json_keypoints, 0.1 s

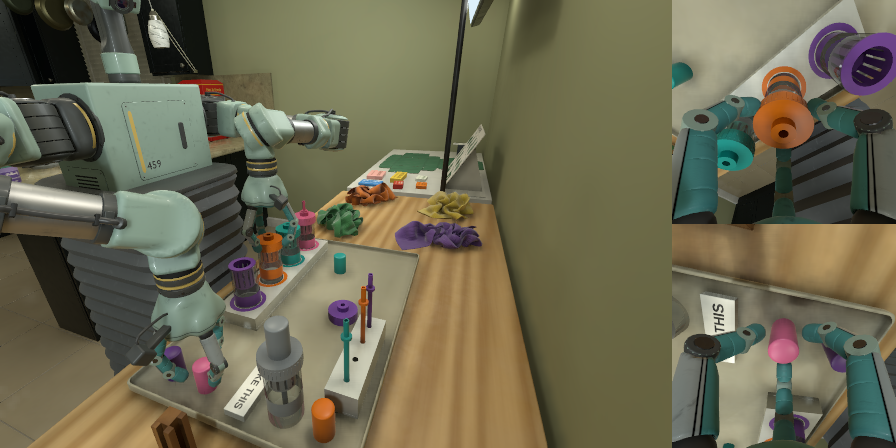R 411 -284 45, 0 0 -100, -95 31 0, 43, tips 0 -30 147, 26 15 147, -25 15 147. L 367 -18 132, -3 -1 -100, -12 -99 1, 53, tips 0 34 146, 30 -17 146, -30 -18 146. Base. Camera 739 -537 431, -35 85 -39, 93 37 -2
{"right": {"points": [411.5, -284.2, 165.1, 441.1, -293.8, 45.0, 381.2, -274.0, 45.2], "thumb": [0.0, -29.9, 146.6], "index": [25.5, 14.7, 146.5], "middle": [-25.2, 14.9, 146.7]}, "left": {"points": [370.3, -16.2, 252.1, 363.1, -53.8, 132.7, 371.5, 18.6, 131.7], "thumb": [0.0, 34.2, 145.6], "index": [30.2, -16.9, 145.9], "middle": [-29.7, -17.5, 146.4]}, "base": [0.0, 0.0, 0.000]}

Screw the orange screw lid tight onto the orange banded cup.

{"right": {"points": [411.7, -284.9, 164.7, 442.6, -294.9, 44.6, 380.0, -274.1, 44.8], "thumb": [0.0, -30.9, 147.1], "index": [27.6, 15.7, 147.2], "middle": [-26.8, 15.3, 146.7]}, "left": {"points": [370.7, -16.8, 241.9, 364.8, -47.0, 122.4, 370.4, 10.6, 121.5], "thumb": [0.0, 12.4, 138.1], "index": [2.5, -0.7, 131.9], "middle": [-0.4, -1.8, 132.4]}, "base": [-0.2, 0.1, 0.000]}
